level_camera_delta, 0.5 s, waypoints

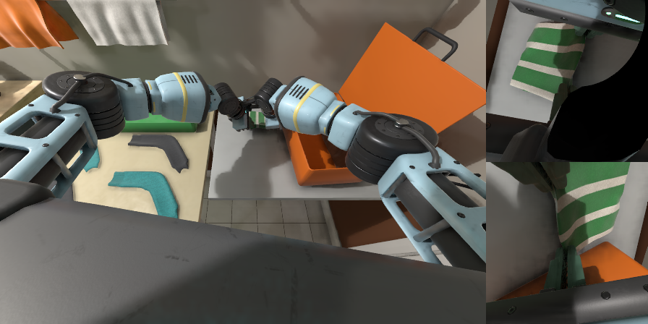R 126 484 493, 23 91 34, -2 -35 94, 4. L 34 483 498, 43 83 35, 2 37 -93, 2. Base. Head 9 57. Camera 1306, 0 84 54, 100 0 0

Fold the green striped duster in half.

R500518482491500500496 L500518482491501499498 B500500500 E500500
